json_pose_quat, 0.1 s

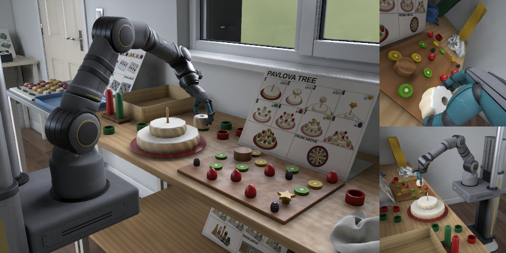R 503 11 145, 0 0 -100, -7 -100 0, 50, tips 13 8 105, 18 69 105, 3 70 105. Base. Camera -300 -832 515, 63 71 -32, 75 -67 -1
{"arm": {"position": [0.503, 0.011, 0.145], "rotation": [0.002, 0.999, -0.033, 0.001], "gripper": 0.050, "thumb": [0.013, 0.008, 0.105], "index": [0.018, 0.069, 0.105], "middle": [0.003, 0.070, 0.105]}, "base": [0.000, 0.000, 0.000]}

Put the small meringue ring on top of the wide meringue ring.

{"arm": {"position": [0.506, 0.079, 0.164], "rotation": [0.001, 0.999, 0.052, 0.001], "gripper": 0.035, "thumb": [0.013, 0.016, 0.104], "index": [0.017, 0.065, 0.105], "middle": [0.004, 0.067, 0.104]}}
